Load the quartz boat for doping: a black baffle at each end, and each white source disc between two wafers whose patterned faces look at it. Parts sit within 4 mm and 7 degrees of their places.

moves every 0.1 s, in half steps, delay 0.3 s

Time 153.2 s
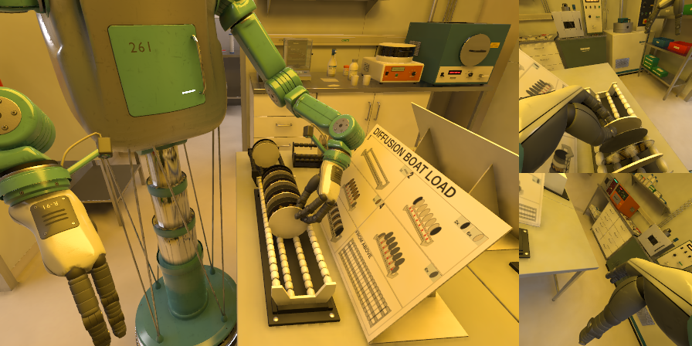C530 R451574304500600500564500423096t515488623i521606624m504606625e370493324 L526599378440580501485488598006t515467624i520446626m504444624e520546464

hold
L504496501
L507488501t500503501
L518474501
L527462501
L524462501t500498499i500498500
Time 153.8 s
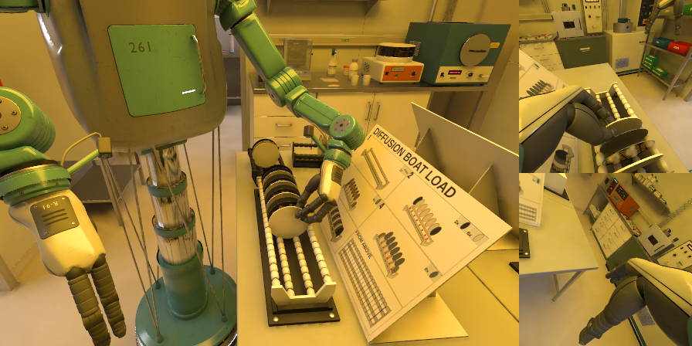C530 R451574304500600500564500423096t515488623i521606624m504606625e370493324 L526598379440580501485488598008t516468625i520446626m504444624e520546464

L517468503t500495499i500496500m500499501
L510480501i501496500
L504490499m500499501
hold
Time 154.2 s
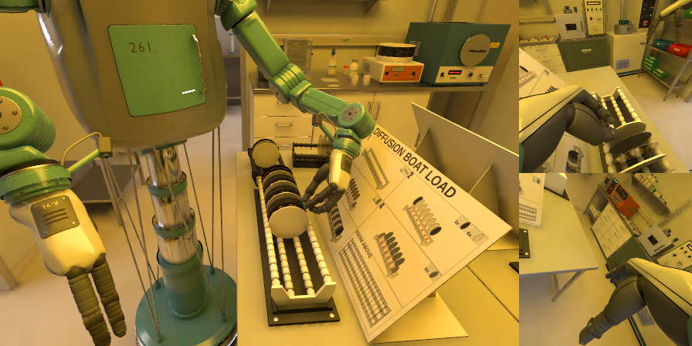C530 R451574304500600500564500423096t515488623i521606624m504606625e370493324 L531591379441580501485489598008t515468625i520445626m504444624e523544465

hold
Li500500499
hold
L499500501
L500500508500496497500
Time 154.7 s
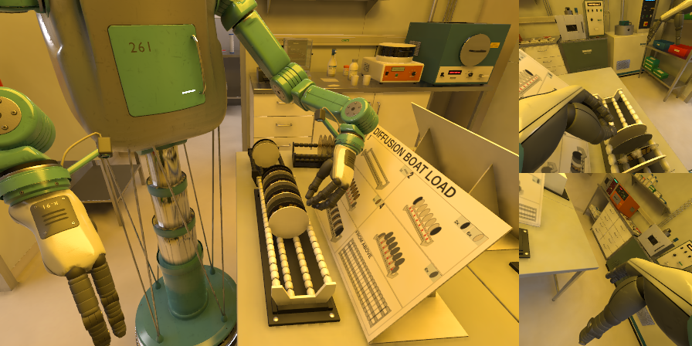C530 R451574304500600500564500423096t515488623i521606624m504606625e370493324 L532589379440580500485489598007t515465624i521442625m504443625e524543465

L503500520501494496500
L505498541501490493500
L506496559503484491500
L511494580504476487500
L515492596506472486500
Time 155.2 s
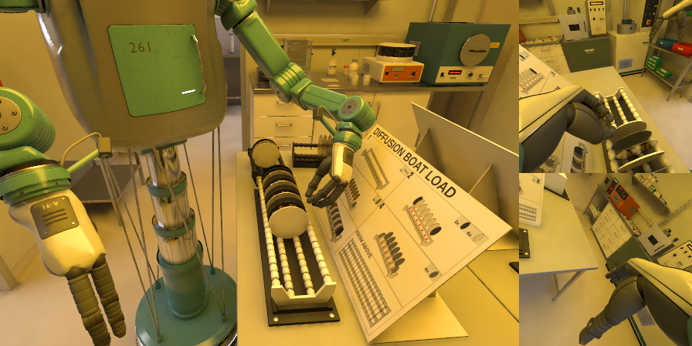C530 R451574304500600500564500423096t515488623i521606624m504606625e370493324 L532589383443582498480488597007t515465624i521442625m504443625e523544472

L518492602507472484500
L521492602510470484500
L522494600510470484500
L524494599511470486500e474466592
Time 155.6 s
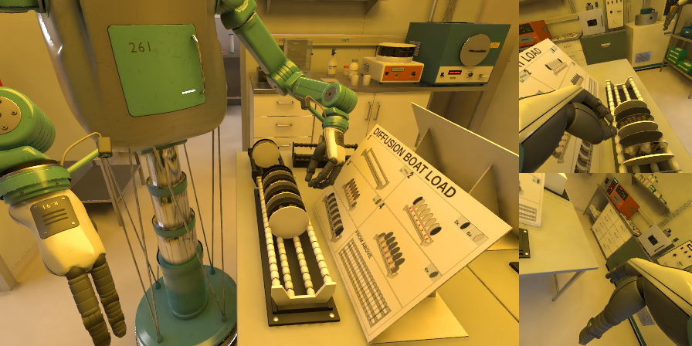C530 R451574304500600500564500423096t515488623i521606624m504606625e370493324 L536588403454588491460488591007t515465624i521442625m504443625e521543496

L528494597511470486500e470468580
L529494596513470487500e467468571
L534494594514470489500
L536496592515470487500
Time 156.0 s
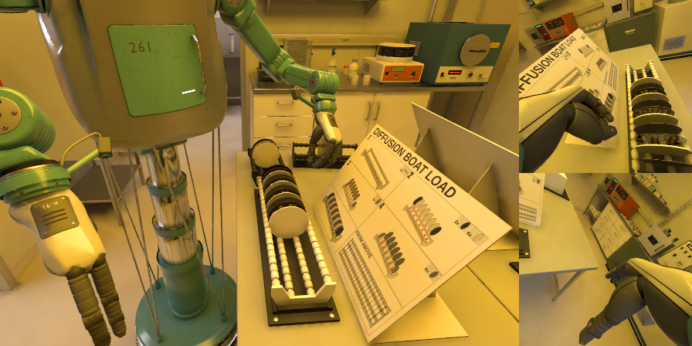C530 R451574304500600500564500423096t515488623i521606624m504606625e370493324 L541586425467594489439487578007t515465624i521442625m504443625e515535516

L541496590515470487500
L542496589515470490500
L545498589517470491500
L548498586518468490500
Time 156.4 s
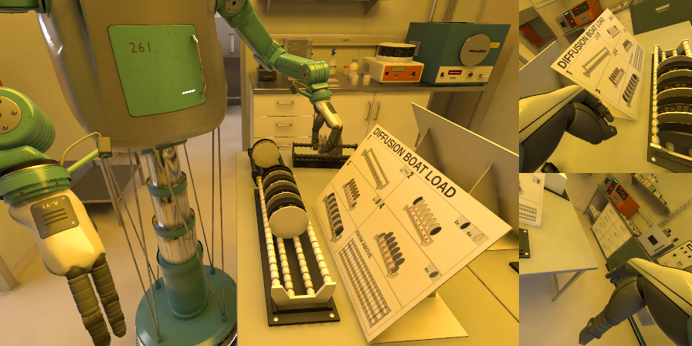C530 R451574304500600500564500423096t515488623i521606624m504606625e370493324 L549585445478597492422487561007t515465624i521442625m504443625e508529528

L552498584520468491500
L555498581520468494500
L557498579518470496500
L562500577518470496500
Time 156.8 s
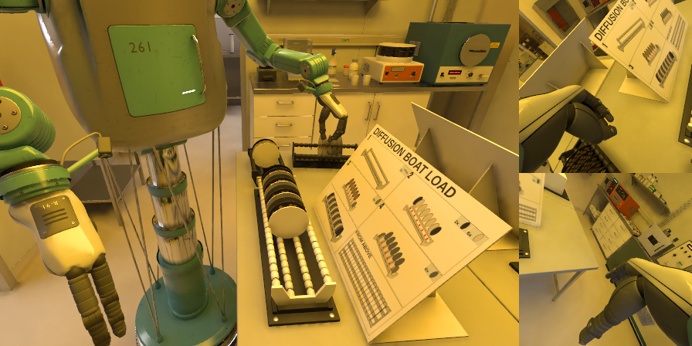C530 R451574304500600500564500423096t515488623i521606624m504606625e370493324 L560584464485599500409487539007t515465624i521442625m504443625e502527533

L563502576520470494500
L562508571518470496500
L546524556514478497500
L529538536510488498500e513504490
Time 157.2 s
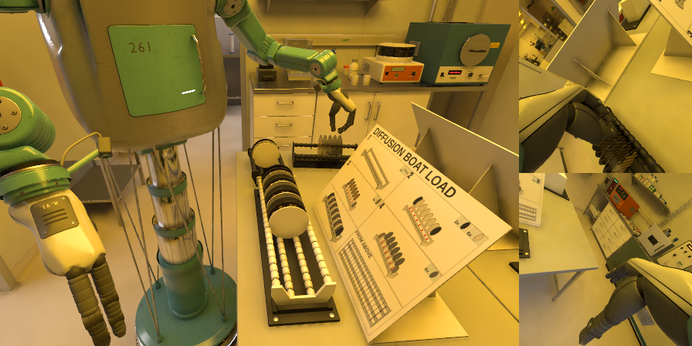C530 R451574304500600500564500423096t515488623i521606624m504606625e370493324 L573584482487599510402486515007t515465624i521442625m504443625e504526532

L514536520504494499500e507504493
L504524507501498499500
L499514501
hold
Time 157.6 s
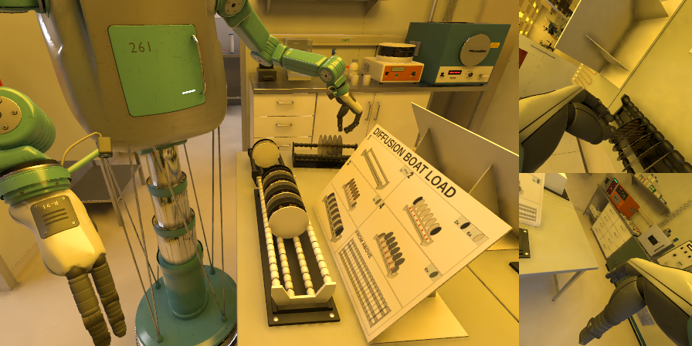C530 R451574304500600500564500423096t515488623i521606624m504606625e370493324 L580590491487598516401486503007t515465624i521442625m504443625e507527530

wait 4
L500498500
hold
hold
hold
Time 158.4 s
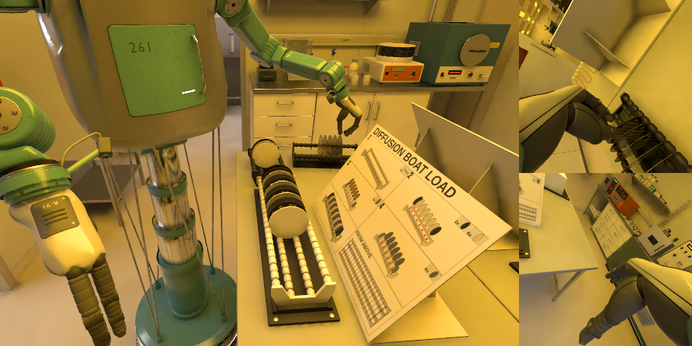C530 R451574304500600500564500423096t515488623i521606624m504606625e370493324 L580592491487598516401487503007t515465624i521442625m504443625e506528530

L500512500
L500522503
L501528504
L501528504
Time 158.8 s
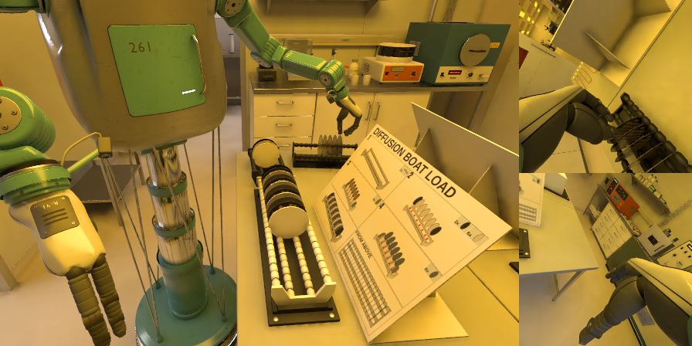C530 R451574304500600500564500423096t515488623i521606624m504606625e370493324 L580593491487598516401486503007t515465624i521442625m504443625e506528530

L500522503
L500516503
hold
hold
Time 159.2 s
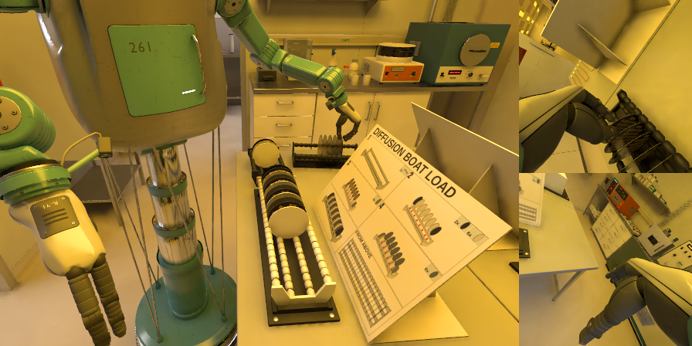C530 R451574304500600500564500423096t515488623i521606624m504606625e370493324 L580598492487598516401486503007t515465624i521442625m504443625e506530528

hold
Lt500496500i500504500m500505500
hold
Lt500496500i500504500m501506500
Lt500496500i500504500
